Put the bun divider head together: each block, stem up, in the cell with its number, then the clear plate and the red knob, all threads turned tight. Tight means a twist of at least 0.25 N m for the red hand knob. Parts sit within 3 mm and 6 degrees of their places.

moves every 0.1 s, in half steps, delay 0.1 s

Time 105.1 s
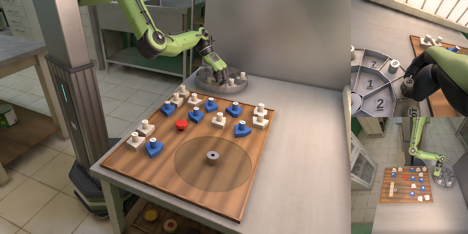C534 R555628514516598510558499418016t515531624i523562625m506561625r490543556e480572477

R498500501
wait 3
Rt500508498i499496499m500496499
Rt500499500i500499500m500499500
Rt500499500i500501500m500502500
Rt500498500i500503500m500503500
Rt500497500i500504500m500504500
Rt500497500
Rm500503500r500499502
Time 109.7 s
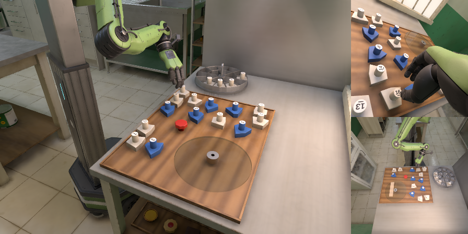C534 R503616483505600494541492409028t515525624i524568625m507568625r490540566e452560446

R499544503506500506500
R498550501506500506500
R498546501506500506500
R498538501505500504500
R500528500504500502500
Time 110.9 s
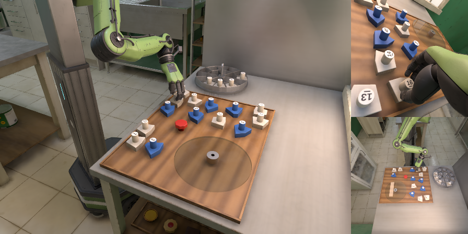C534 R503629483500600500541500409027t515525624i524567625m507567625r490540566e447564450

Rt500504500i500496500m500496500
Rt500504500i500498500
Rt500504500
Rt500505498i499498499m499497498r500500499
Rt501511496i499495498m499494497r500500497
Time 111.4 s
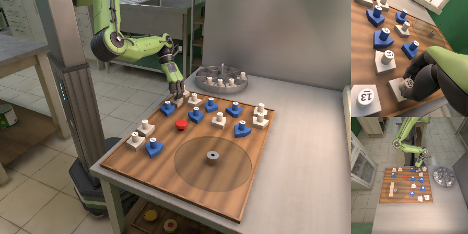C534 R503629483500600500541500409018t515529625i524562625m506562626r490540566e447564450

Rt501516495i499493497m499492496
Ri499493498m500493497r500500497
R499484503499500498500i499493498r500500497
R499456503495500496500m500492497
R505432511493498493500i499492498r500500497
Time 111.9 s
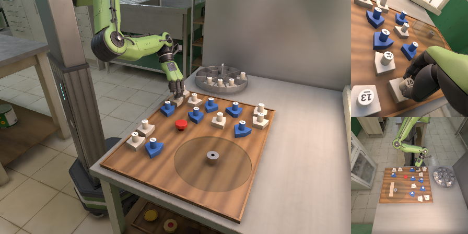C534 R503625483501600499541498409016t515531624i524561625m506561625r490541561e449563449

R517420522493490493500
R537426538495482496500r500501497
R559448554498474501500
R575466563502468503500
R583474565502466503500r500501498
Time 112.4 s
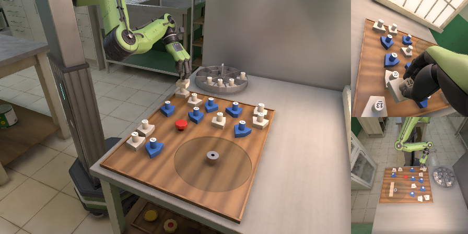C534 R515609495504600497557495418016t515530624i524560625m506561625r490541557e460566454

R582478563502466503500
R579480565503466505500
R574482569503464505500
R573482572504464502500
R572484570503464501500
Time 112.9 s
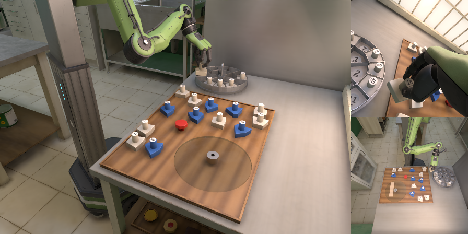C534 R536604513500600500580500440016t515530624i524560625m506561625r490542556e471574470

R570482571503464501500
R572482573503464501500
R573482574502464499500
R574482576500464500500
R575484575498466501500
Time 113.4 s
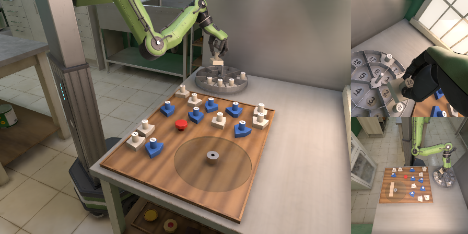C534 R555599532499600501595501470016t515530624i524560625m506561625r490542556e483578490

R574492573498468501500
R574502573498468501500
R569518572498468501500
R563538571499468498500
R549554561499472496500
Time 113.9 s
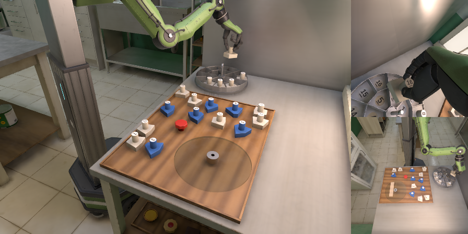C534 R575602552497600498600503500016t515530624i524560625m506561625r490542556e493574512

R530560545501478494500
R515550526502486496500
R504526509502494496500
hold
hold
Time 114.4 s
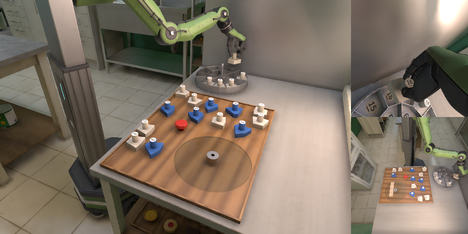C534 R579611558500600499599500512016t515530624i524560625m506561625r490542556e493574517

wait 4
R499500498
hold
hold
R500500500
R500502500
R498518501502500499500
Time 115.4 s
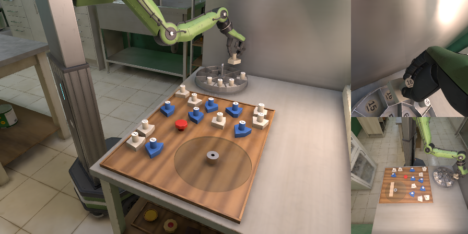C534 R579612558501600499599500511016t515530624i524560625m506561625r490542556e493574516

R498532501503498498500
R498536501503498498500
R500530500503500498500
R500518500
hold
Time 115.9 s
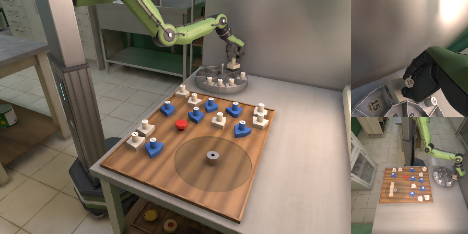C534 R579619558502600501599498512016t515530624i524560625m506561625r490542556e491576516

hold
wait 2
R500504500
R499510498
R499514498
R500516500
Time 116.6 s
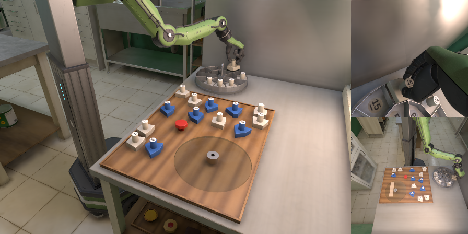C534 R579621558502600501599498512016t515530624i524560625m506561625r490542556e490576516

R500520500501500502500t500515496i498492497m500493498r500501500
R500524500
R500526500
R500522500502500499500
R500512500t501514496i499493498m500493497
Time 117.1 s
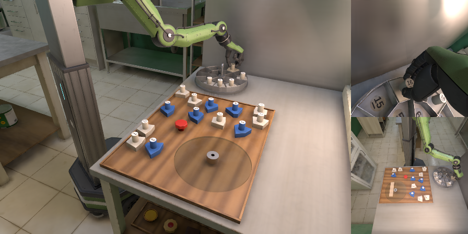C534 R579627558501600502599498512016t514530624i523560625m507561626r490543556e490576517

hold
Rt501512496m500494497
Ri499494498
Rt501509497i499495498m499496498
Rt500503500i500499500m500499500
Rt500499500i500501500m500501500
Rt500498500i500502500m500502500
Rt500497500i500503500m500503500
